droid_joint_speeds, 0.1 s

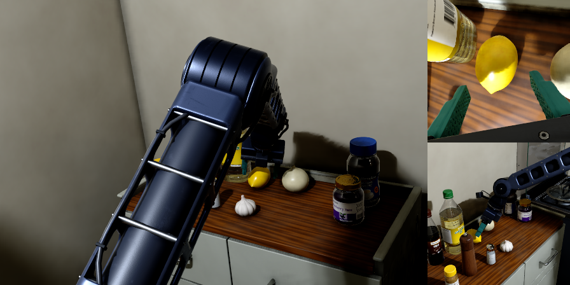R joints -43 50 25 74 -3 34 -12, 618 761 61, -1 49 -87, 93 -31 -19, 74. Camera 320 -448 643, 14 92 -36, 98 -19 -11

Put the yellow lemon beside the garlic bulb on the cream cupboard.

[-0.08, 0.17, -0.03, -0.21, -0.03, 0.03, 0.02, 0.33]
